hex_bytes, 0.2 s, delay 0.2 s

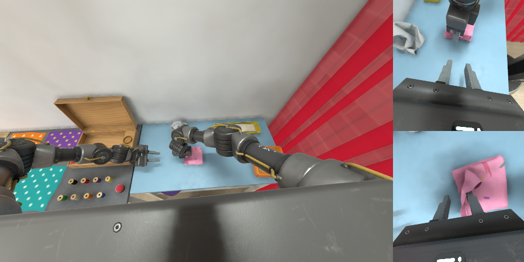R -77 808 340, 7 98 19, 100 -7 1, 40. L -229 733 293, 70 69 20, 8 21 -98, 30. Base. Head -5 57. Camera 838, 0 84 54, 100 0 0

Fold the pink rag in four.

84F7DE80684284A7F9A20800800800800800800B99800800800800800
